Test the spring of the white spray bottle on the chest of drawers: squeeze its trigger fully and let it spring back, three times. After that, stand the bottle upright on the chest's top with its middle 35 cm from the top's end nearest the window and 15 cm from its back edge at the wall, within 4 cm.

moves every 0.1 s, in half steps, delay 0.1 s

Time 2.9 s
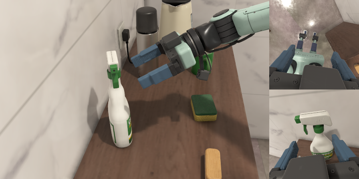C536 R493590392409537484482500598088e594540350 L545583246500600500444500583094e616543232

R428526494500506500500
R430526493
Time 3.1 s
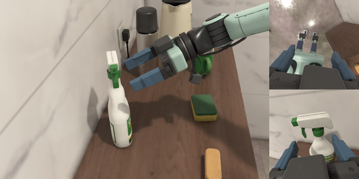C536 R487592391408537485484500599088e590540350 L545583246500600500444500583094e616543232

R438524492
R452520493
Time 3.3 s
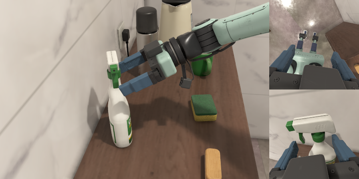C536 R482594391408537486485500599088e584541349 L545583246500600500444500583094e616543232

R462514495
R478508498
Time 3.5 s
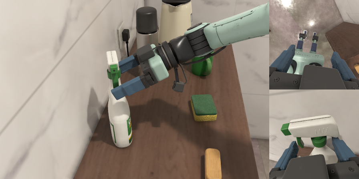C536 R478596390408537486485500599088e578542347 L545583246500600500444500583094e616543232

hold
hold
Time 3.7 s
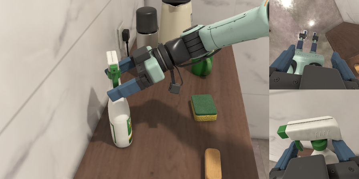C536 R476596390408537486485500599088e574543346 L545583246500600500444500583094e616543232

hold
R500502500500500500460
R498502500500500500460
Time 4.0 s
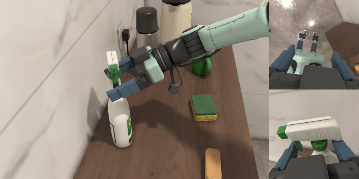C536 R476596390408537486485500599088e574543346 L545583246500600500444500583094e616543232

R500500500500500500460
R500498498500500500490
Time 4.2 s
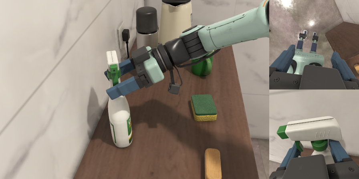C536 R476597390408537487486500599060e573543346 L545583246500600500444500583094e616543232

R500498498498500500528
hold
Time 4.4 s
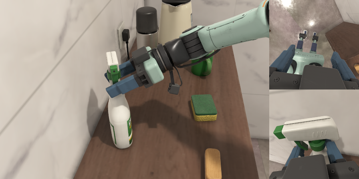C536 R476597390408537487486499599055e574543346 L545583246500600500444500583094e616543232

hold
R500500500500500500500
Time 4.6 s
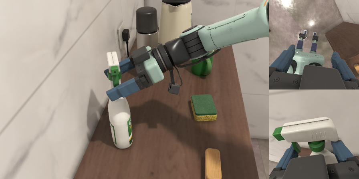C536 R476596390408537487486500599082e574543346 L545583246500600500444500583094e616543232

R500500500
R500500500500500500462
